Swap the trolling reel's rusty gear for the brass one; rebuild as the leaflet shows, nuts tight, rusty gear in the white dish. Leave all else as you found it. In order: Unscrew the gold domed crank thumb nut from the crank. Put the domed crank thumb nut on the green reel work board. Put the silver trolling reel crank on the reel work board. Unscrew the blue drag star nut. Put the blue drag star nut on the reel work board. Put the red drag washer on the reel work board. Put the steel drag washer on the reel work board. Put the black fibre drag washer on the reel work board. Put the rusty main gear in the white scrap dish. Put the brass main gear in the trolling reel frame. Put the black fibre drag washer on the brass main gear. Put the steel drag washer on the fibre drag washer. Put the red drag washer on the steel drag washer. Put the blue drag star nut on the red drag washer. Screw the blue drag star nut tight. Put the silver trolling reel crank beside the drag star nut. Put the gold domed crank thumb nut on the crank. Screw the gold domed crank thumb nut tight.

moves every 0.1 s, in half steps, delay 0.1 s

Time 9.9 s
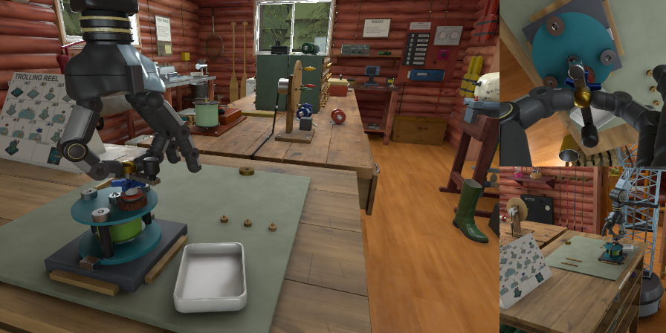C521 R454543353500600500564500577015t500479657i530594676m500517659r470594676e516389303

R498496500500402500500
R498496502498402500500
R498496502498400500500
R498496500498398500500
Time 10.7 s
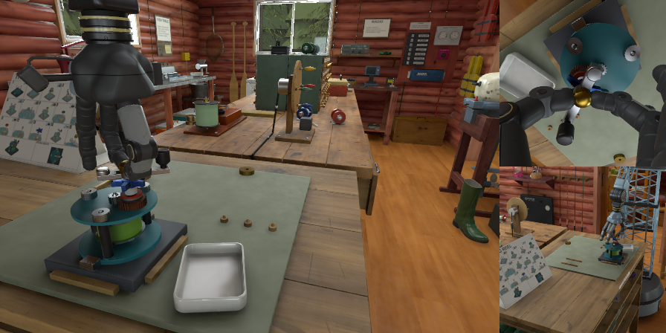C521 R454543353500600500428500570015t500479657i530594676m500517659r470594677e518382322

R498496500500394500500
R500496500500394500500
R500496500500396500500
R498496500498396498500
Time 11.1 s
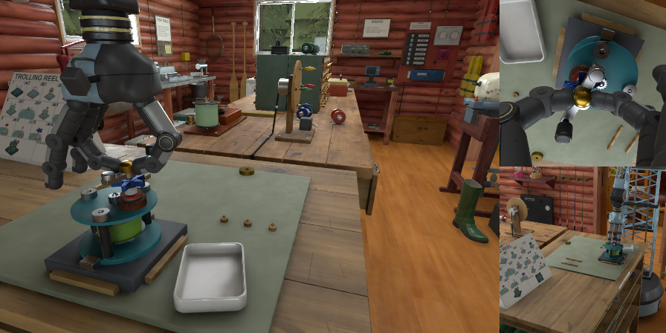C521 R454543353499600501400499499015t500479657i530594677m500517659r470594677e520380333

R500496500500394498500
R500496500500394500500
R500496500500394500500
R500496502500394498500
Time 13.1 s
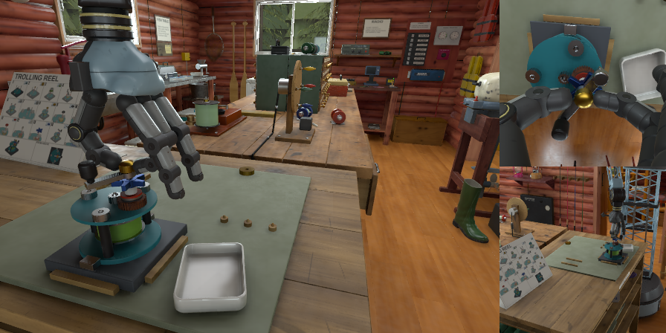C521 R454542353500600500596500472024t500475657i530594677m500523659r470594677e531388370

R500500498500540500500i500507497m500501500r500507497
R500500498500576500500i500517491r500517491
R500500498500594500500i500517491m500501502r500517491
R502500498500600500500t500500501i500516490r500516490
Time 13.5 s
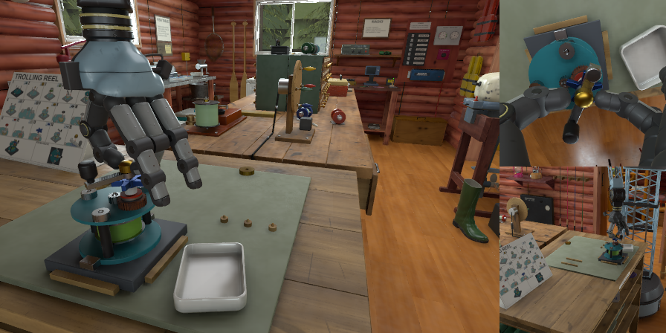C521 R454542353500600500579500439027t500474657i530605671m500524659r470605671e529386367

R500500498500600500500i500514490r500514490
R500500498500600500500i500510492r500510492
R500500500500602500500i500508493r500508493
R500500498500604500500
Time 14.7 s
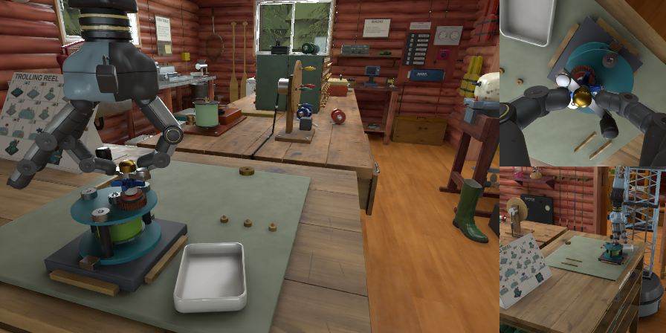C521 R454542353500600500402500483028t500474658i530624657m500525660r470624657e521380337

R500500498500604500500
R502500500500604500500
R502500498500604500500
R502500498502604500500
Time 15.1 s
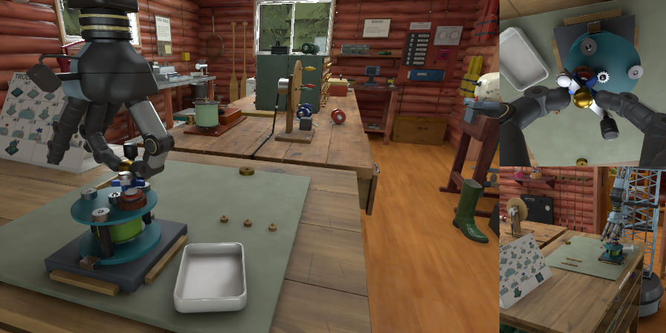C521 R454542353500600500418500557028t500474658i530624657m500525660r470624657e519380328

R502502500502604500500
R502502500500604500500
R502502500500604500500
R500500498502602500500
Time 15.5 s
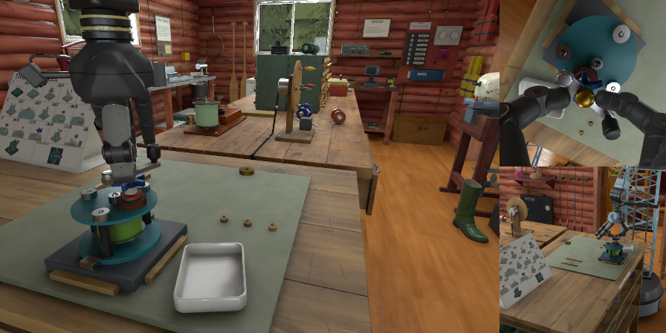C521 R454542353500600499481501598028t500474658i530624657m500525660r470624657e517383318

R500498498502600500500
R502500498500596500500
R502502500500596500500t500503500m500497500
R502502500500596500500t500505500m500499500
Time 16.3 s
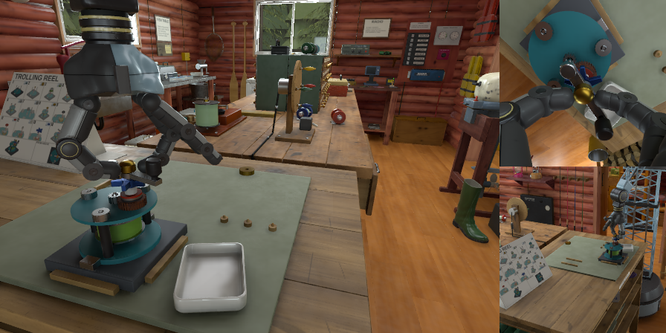C521 R454542352500600500587500550022t500478658i530624657m500524660r470624657e516390300

Rt500503497i500493506m500490496r500493506
Rt500501500i500501499m500499500r500501499
Rt500499500i500502498m500501501r500502498
Rt500502499i500501499m500496499r500501499
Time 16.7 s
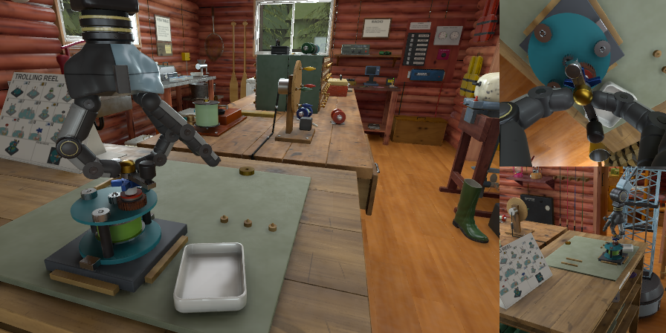C521 R454542352500600500587500550018t500478657i530621660m500519659r470621660e516391300

R502500500t500506497i500492506m500490495r500492506
Rt500508496i500492506m500488494r500492506
R500500498i500492506r500492506
Rt500508497i500492505m500489495r500492505
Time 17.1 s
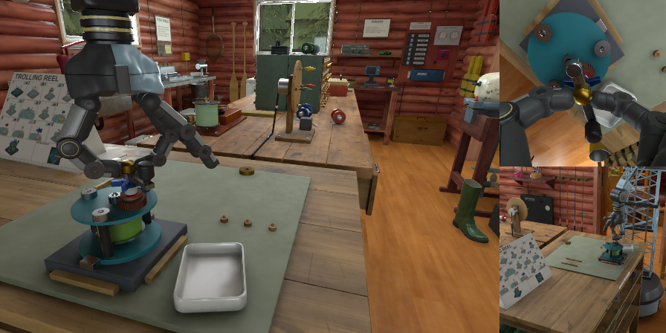C521 R454543352500600500587500550015t500479657i530617663m500518658r470617663e516390300

Rt500507497i500492505r500492505
Ri500492505r500492505
Rt500507497i500493505m500488495r500493505
R500500500500476500500i500493504r500493504e501486522
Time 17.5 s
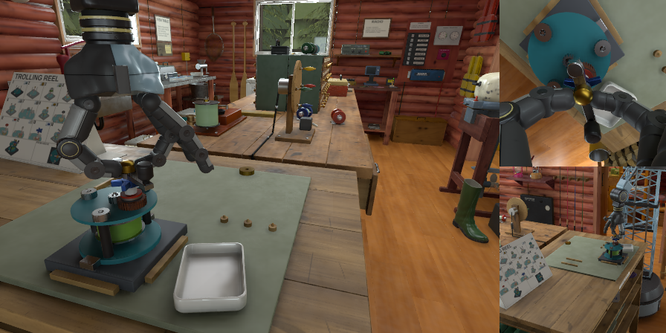C521 R454543352500600500587500550015t500480657i530609668m500518658r470609668e516391300

R500500500500438500500i500492504r500492504
R500498502500412500500i500492504r500492504
R498498500500404500500
R496500499500402500500i500495503r500495503
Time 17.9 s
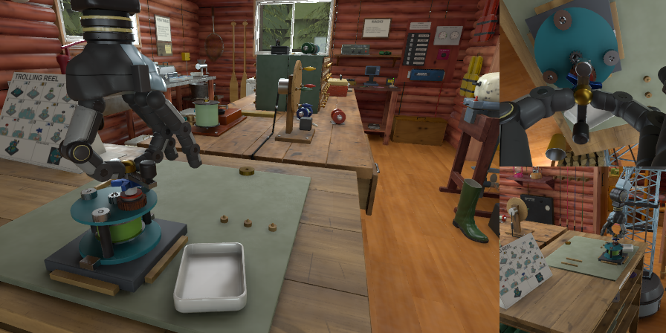C521 R455542352500600500562500579015t500480657i530600673m500518659r470600673e517387306

R496500499498400500500
R496500499498398500500
R496498497498398500500
R495498495500396500500
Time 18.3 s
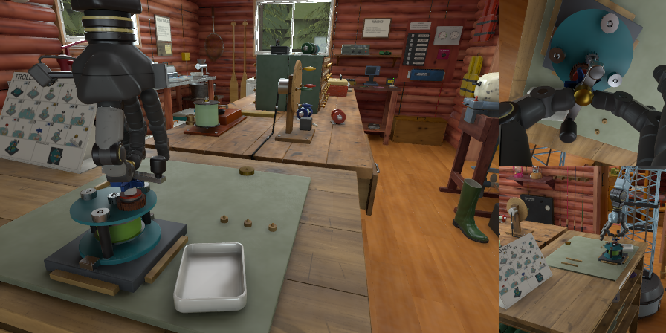C521 R455543353500600500493500600015t500480657i530595676m500518659r470595676e517383316

R495500495500394500500
R497500495500394500500
R497500494500394498500
R497500492500394498500
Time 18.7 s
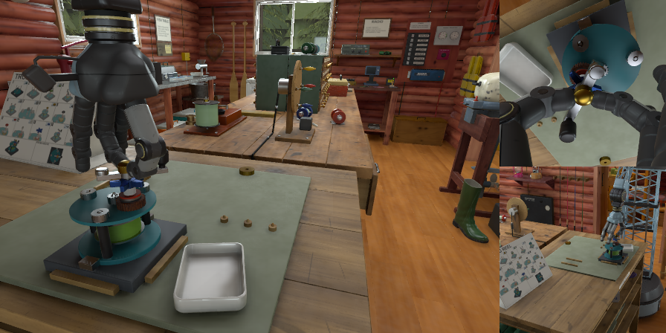C521 R454542353499600500419499559015t500480657i530595676m500519659r470595676e519380326

R499500492498394498500
R499500492498394498500
R501500490500394500500
R501500490500394500500
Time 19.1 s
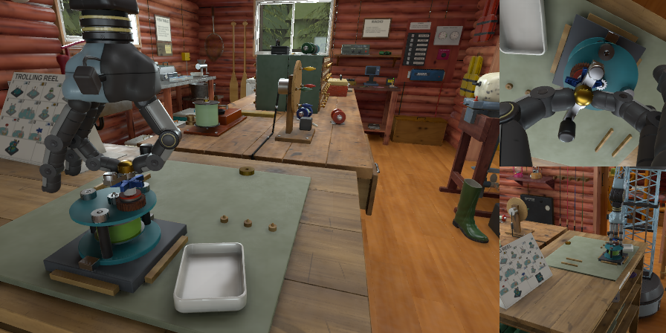C521 R454542353500600500401500485015t500480657i530595676m500518659r470595676e520380337

R503500490500394498500
R505500491500394498500
R507500491500394500500
R507500493500394500500
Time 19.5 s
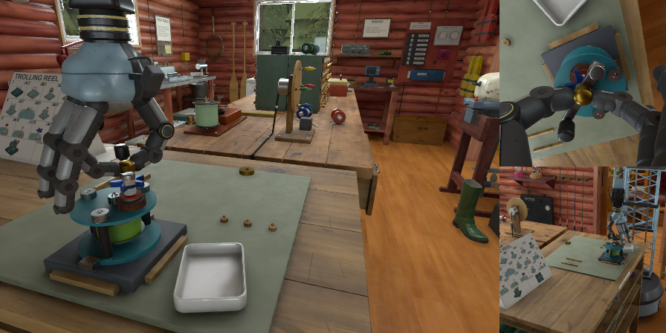C521 R453542353500600500440500420015t500480658i530595676m500518659r470595676e523380347

R509500493500394498500
R509500495500396498500
R508500497500398500500
R508500499500398500500
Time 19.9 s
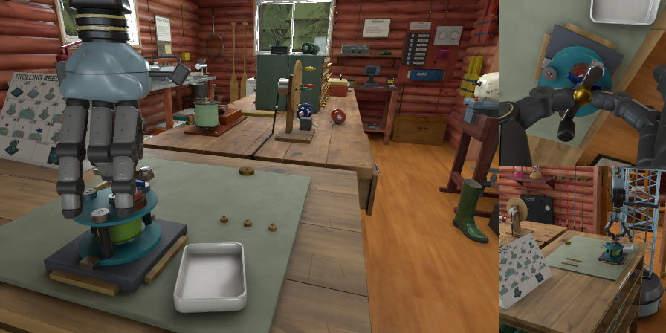C521 R453542352500600500514500401015t500479658i530595676m500518659r470595676e525383357

R508500501500400500500
R508500501502400500500t500506497m500490496
R506500503500402500500t500502499m500496499
R505500505500404500500t500499500m500499500
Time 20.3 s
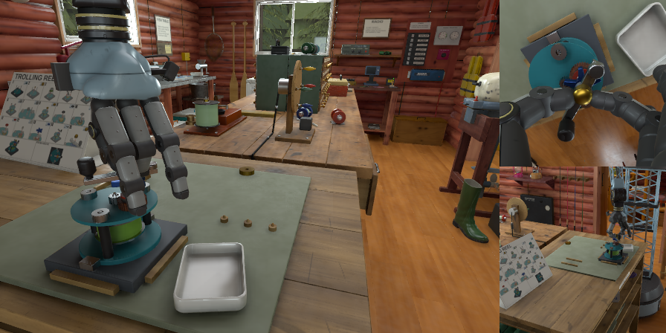C521 R454542351500600500577500437015t500479658i530595676m500518660r470595676e528386365

R505502505500432500500m500500499
R503502506500470500500t500499500m500500499
Rm500501499
Rt500497500m500502500
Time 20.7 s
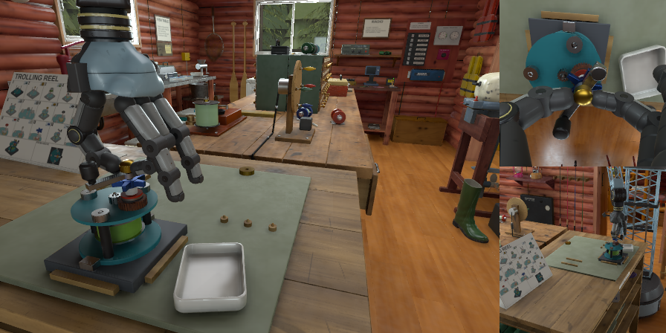C521 R454542351500600500596500472019t500478658i530595676m500520660r470595676e531388371

Rt500495500m500503500
R504502503m500503499
Rm500503499
R502502498500528500500t500499500i500509496m500501500r500509496
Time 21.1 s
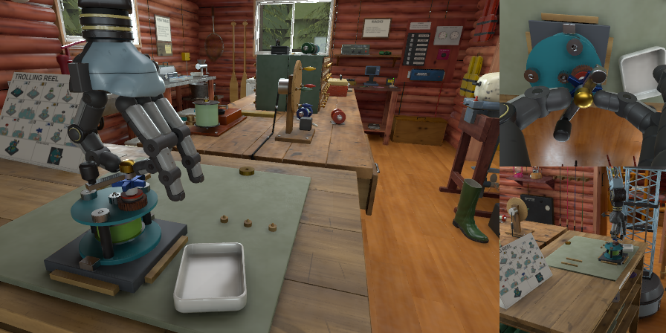C521 R454542352500600500596500471026t500474658i530595676m500523659r470595676e531388371

R502500498500566500500i500519490r500519490
R500498498500592500500i500522486r500522486
R498498498500600500500i500518487r500518487
R500500500500600500500i500511491r500511491
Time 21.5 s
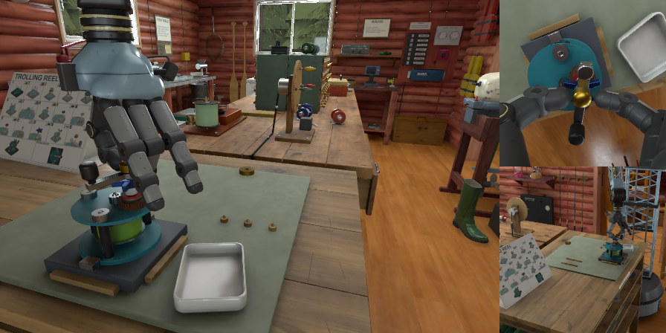C521 R454542352500600500570500429027t500473658i530614666m500524660r470614666e529386367

R500500500500600500500i500508494r500508494
R500500500500600500500
R500498498500602500500i500503498r500503498
R502500498500604500500
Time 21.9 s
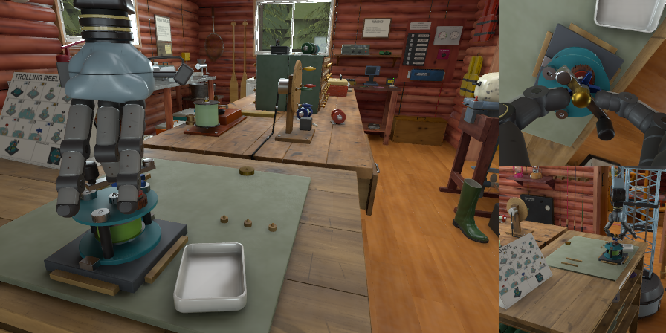C521 R454542352500600500503500400027t500473658i530624657m500524660r470624657e526383358

R500500498500604500500
R500500500500604500500
R500498500500606500500
R502498500500606500500
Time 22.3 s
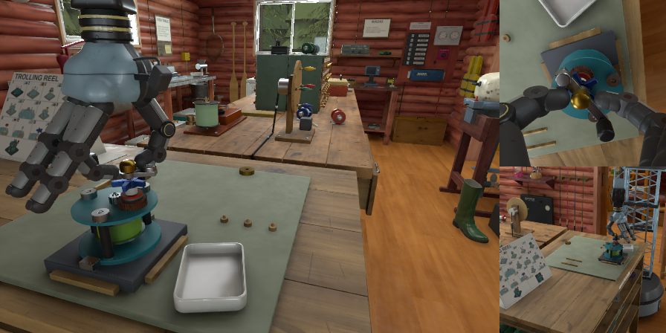C521 R454542352500600500432500427027t500473658i530623658m500524660r470623658e523380348

R500500500500604500500r500502498
R500500500500604500500
R500500500502604500500i500502498
R502500500502604500500
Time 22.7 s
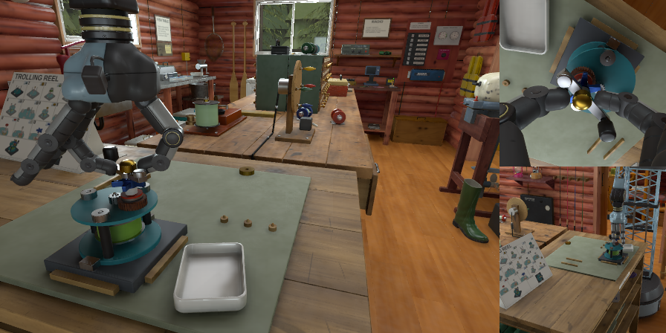C521 R454542352500600500400500496027t500473658i530623658m500524660r470623659e521380338

R502500498500604500500
R502500500500604500500
R500500500500604500500
R500500500500604500500
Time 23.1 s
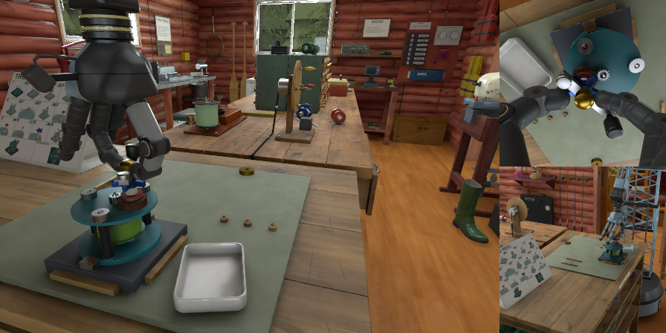C521 R454542352500600500426500567028t500473658i530623659m500524660r470623659e519380328

R502500498500606500500
R502500498502604500500
R502500500502602500500
R502500500500600500500e493520447
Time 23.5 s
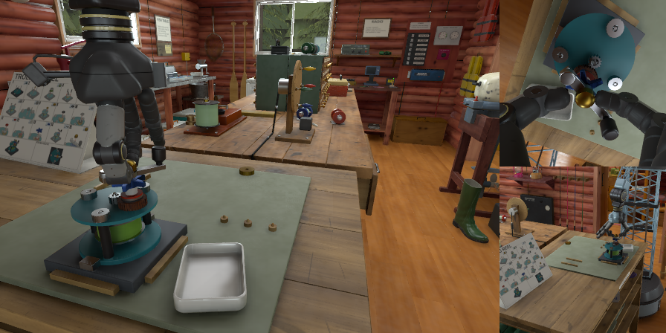C521 R454542352500600500495500600028t500473658i530623659m500524660r470623659e518382318

R502500500500598500500
R500500498500594500500t500502500i500502498r500502498
R500502498502594500500t500505500
R502500500502592500500t500505500
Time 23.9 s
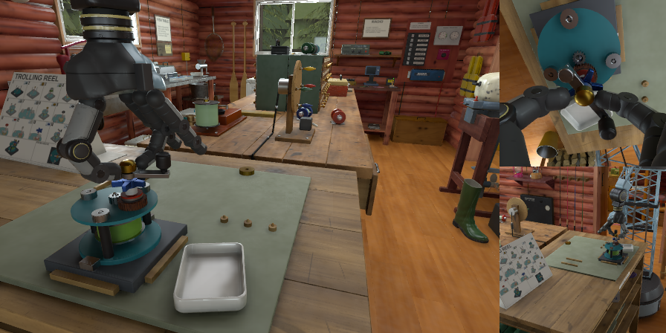C521 R454542352500600499562500578027t500474658i530623659m500524660r470623659e517386308

R500500500502564500500t500504500
R500500500500526500500t500503500
Rt500499500m500499500
Rt500501498i500501499m500495498r500501499
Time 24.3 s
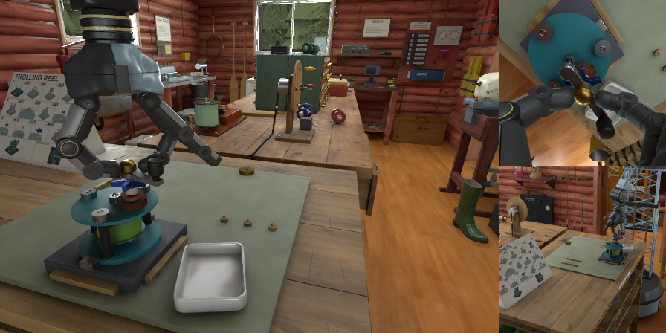C521 R454542352500600500587500550023t500478658i530622659m500524660r470622659e516389302

Rt500503497i500497502m500490496r500497502
Rt500506496i500493505m500488494r500493505
Ri500492506m500491496r500492506
R500498502t500507497i500495504m500490496r500495504
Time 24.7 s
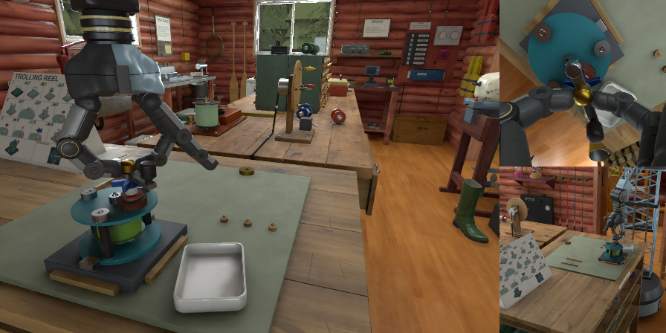C521 R454543352500600500586500550017t500479656i530613667m500519658r470613667e516389302

Ri500498501r500498501
Rt500508497
Ri500499500m500490496r500499500
Ri500495503m500489496r500495503
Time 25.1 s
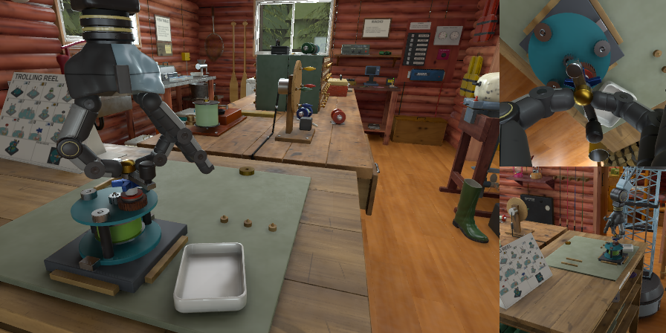C521 R454542352500600500586500550016t500479657i530608670m500519658r470608670e516389302

R502500502500486500500i500493504r500493504
R502500502500450500500
R499500504500418500500
R499500504498406500500i500496502r500496502
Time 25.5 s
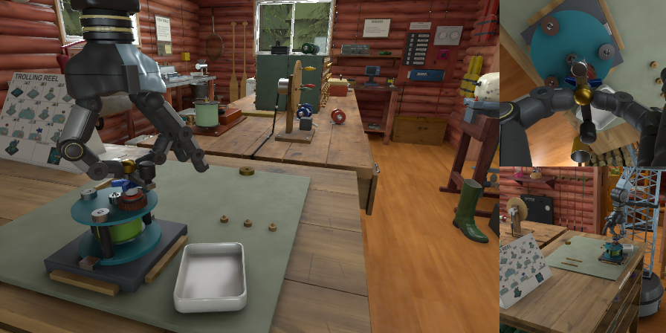C521 R455542352500600500572500569015t500480657i530602673m500519659r470602673e516388304

R498498502498404500500
R496500501500402500500
R496500501500400500500i500497501r500497501
R496498499500396500500
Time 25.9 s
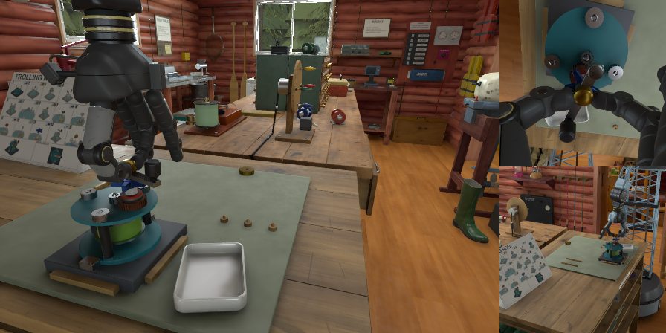C521 R455542353500600501509499600016t500480657i530599675m500519659r470599675e517384313

R496498497498394500500
R496500497498394498500i500497501r500497501
R497500495498394498500
R497500495500394500500
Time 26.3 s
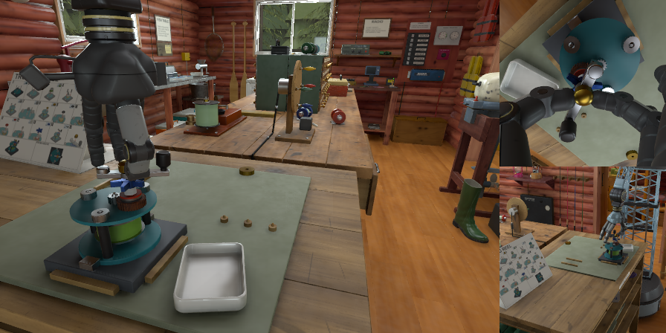C521 R455542353500600500437500577016t500480657i530595676m500519659r470595676e518381323

R499500494500394500500
R499498494500394500500
R499500492498394498500
R501500492498394498500
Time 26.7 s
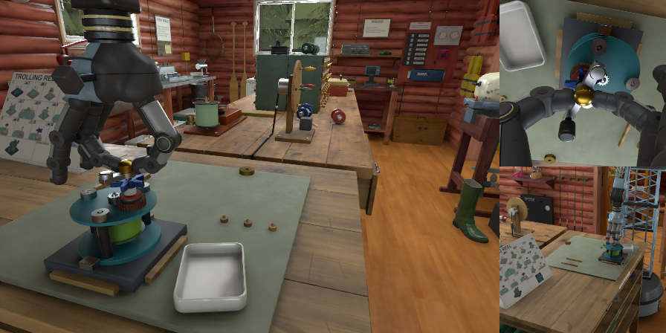C521 R454542353499600501401499510016t500480657i530594676m500519659r470594676e520379334

R503500492500394498500
R503500492500394500500
R505500491500394500500e511500538
R505500493500394498500
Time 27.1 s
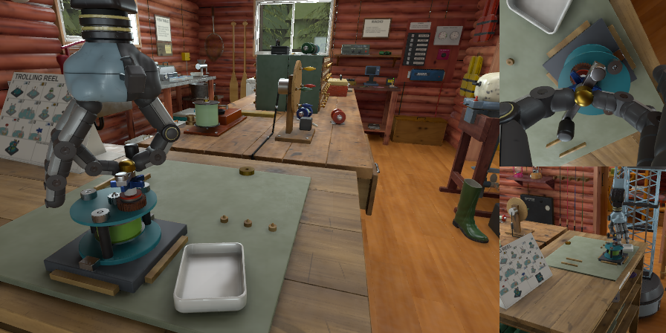C521 R454542353500600500422500437016t500480657i530594676m500519659r470594676e522380344

R507500493500394498500
R507500495500394498500
R509500495500394500500
R508500497500396500500
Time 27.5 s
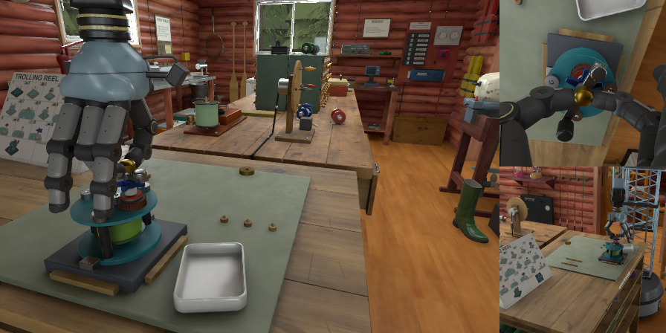C521 R453542352500600500489500401016t500480657i530594676m500519659r470594676e525381353

R508500497500398500500
R508500499500398500500
R508500501500400500500t500507497m500489494
R508500503500402500500t500503499m500494498
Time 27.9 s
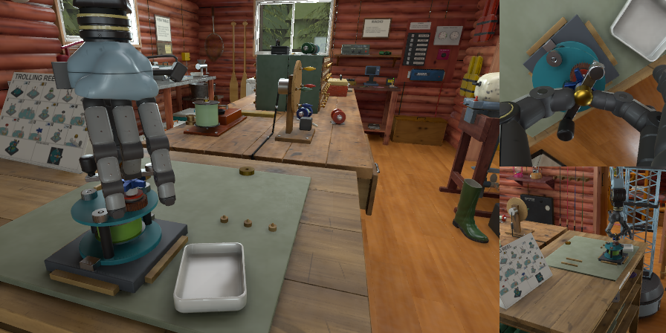C521 R454542352500600500560500420016t500480657i530594676m500519659r470594676e528384363

R506500503500402500500t500500499m500499500
R506500503502420500500t500499500m500501500
R503502505500458500500
Rt500499500m500501500
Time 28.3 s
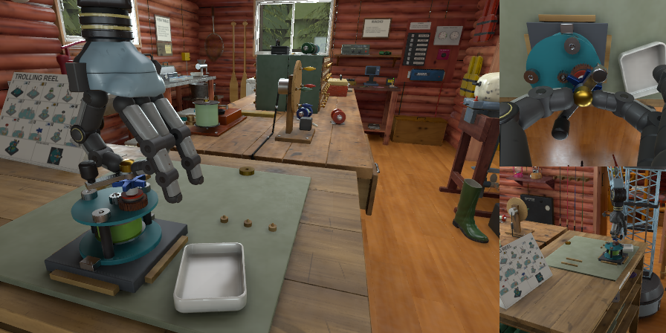C521 R454542352500600500595500470019t500478658i530594676m500520660r470594676e530387370

Rt500499500m500501500
R504500503t500496500m500503500
Rm500504499
Rt500496499m500503499
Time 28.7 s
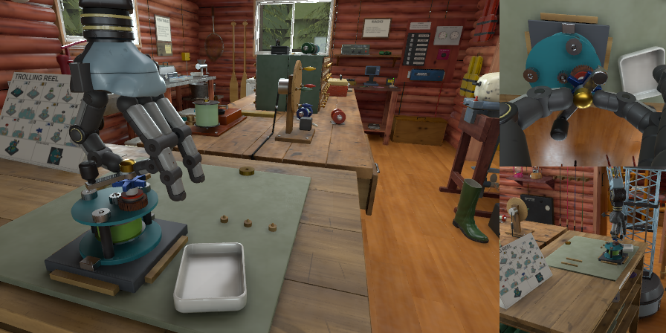C521 R454542352500600500596500472023t500476658i530594676m500522660r470594676e531388371

R500500500500518500500t500498500i500513494m500501500r500513494
R500500498500556500500i500520489r500520489
R500500498500586500500i500523486r500523486
R500500498500596500500
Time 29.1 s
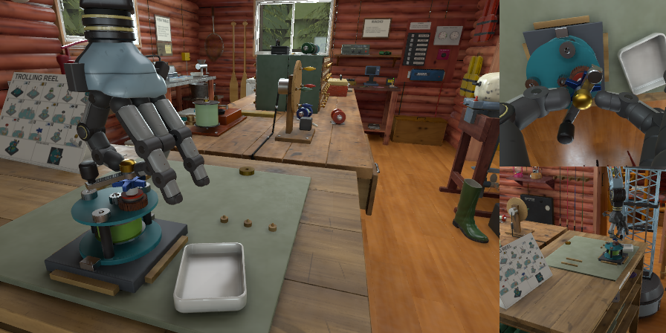C521 R455542352500600500585500447028t500473657i530609669m500524659r470609669e530387369

R500498500500600500500i500511491r500511491
R500498498500600500500
R500498498500600500500i500504496r500504496
R500500500500602500500i500505496r500505496
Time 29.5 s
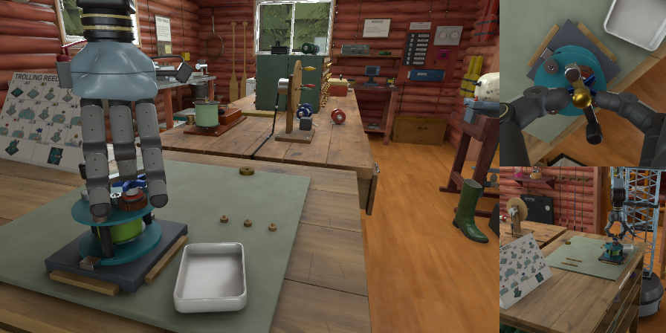C521 R455542352500600500527500404028t500473658i530620661m500524659r470620661e527383361

R500500500500604500500i500503497r500503497
R500500500500604500500i500504496r500505496
R500498498500604500500i500502498r500502498
R500498498500604500500
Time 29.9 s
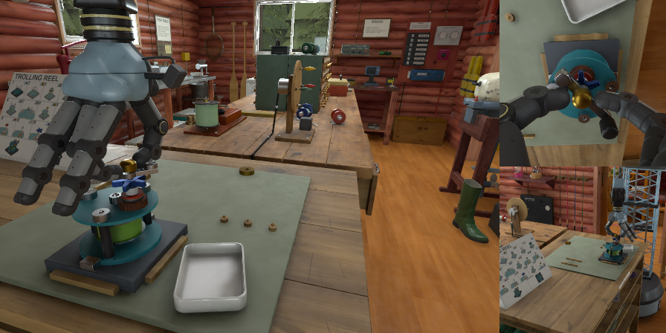C521 R454542352500600500453500412028t500473658i530624658m500524659r470624658e524380351

R500500500500604500500
R500500500500606500500
R500500500500606500500
R500500500500604500500
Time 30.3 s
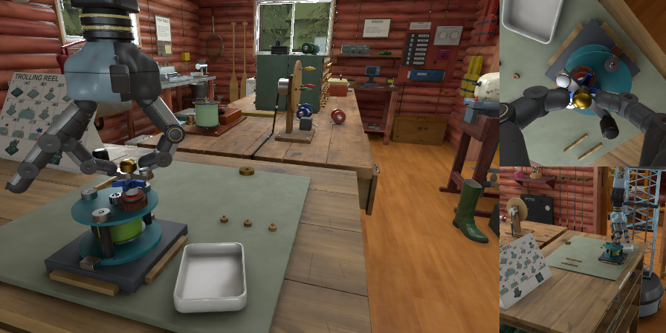C521 R454542352500600499404500471028t500473658i530625657m500524659r470624657e522379342

R500500500500604500500
R500500498500604500500
R502500498500604500500
R502500500502604498500
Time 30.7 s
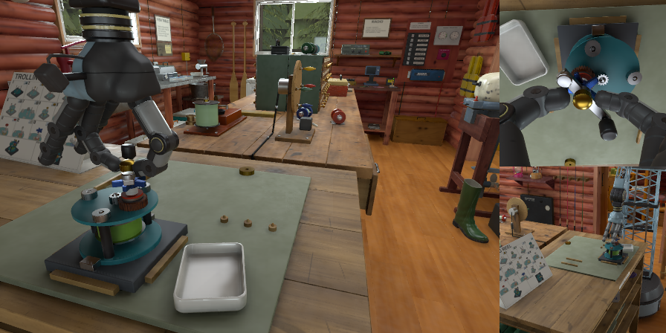C521 R454542352500600499412500547028t500473658i530625657m500524659r470624657e520379332

R502500500502604498500
R500500498500604500500
R500500500500604502500
R502500500500602500500
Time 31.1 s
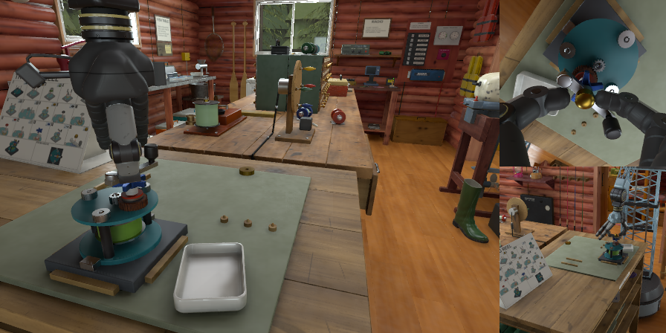C521 R454542352500600500470500595028t500473658i530625657m500524660r470624657e518381321

R502500498500600500500
R500500498502598500500
R500498500502596500500t500501500
R502500500500596500500t500504500
